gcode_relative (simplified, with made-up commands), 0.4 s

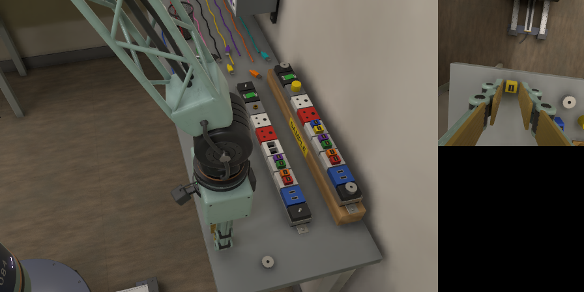R 635 -99 44, 1 0 -100, 1 100 0, 30. Base. Camera 532 -459 817, 16 60 -78, 97 -25 1

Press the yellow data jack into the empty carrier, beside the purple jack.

G91 G1 X0.0 Y0.0 Z-2.5
